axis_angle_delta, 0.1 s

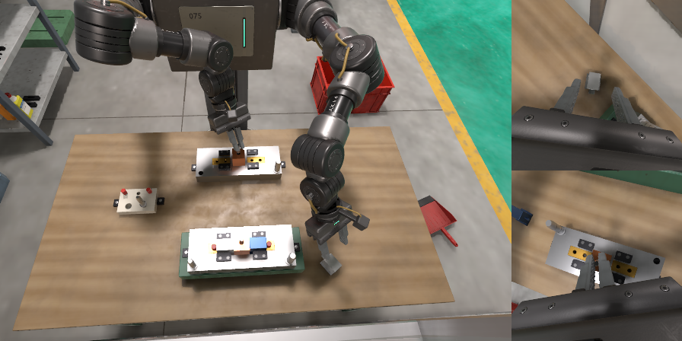R 436 44 128, 43 24 -87, 49 -87 0, 8. L 759 277 125, 44 28 -85, 54 -84 0, 54. Camera 926 38 836, -49 7 -87, 7 100 3

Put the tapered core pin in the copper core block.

right position: 0.1 0.0 0.0; gripper: 0.0
left position: 1.4 0.8 -4.3; rotation: 0.17 -0.61 0.78 0.9
